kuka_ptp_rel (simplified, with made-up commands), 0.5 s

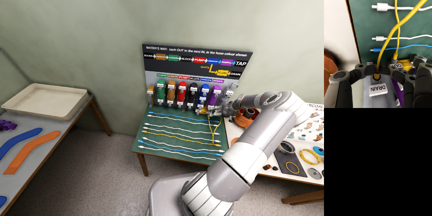R joints 61 62 26 80 -19 35 -121, 614 -428 872, 35 7 -93, 32 93 19, 4, tips 0 -17 157, 30 96 176, 0 10 159, -30 104 173. Torso joints 844. Base. Head -8 48. Camera 15 146 1712, 66 -9 -74, -14 -99 0

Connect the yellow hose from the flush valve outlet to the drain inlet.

PTP_REL {A1 2.39, A2 -1.43, A3 0.56, A4 4.03, A5 0.42, A6 -2.38, A7 -0.40}
GRIP(0.0)
SET_thumb({thumb_x 0.0, thumb_y -0.1, thumb_z 1.3})
SET_middle({middle_x 0.0, middle_y 2.4, middle_z 2.7})
SET_base({forward 1.1, left 0.0, turn_left 0.17})
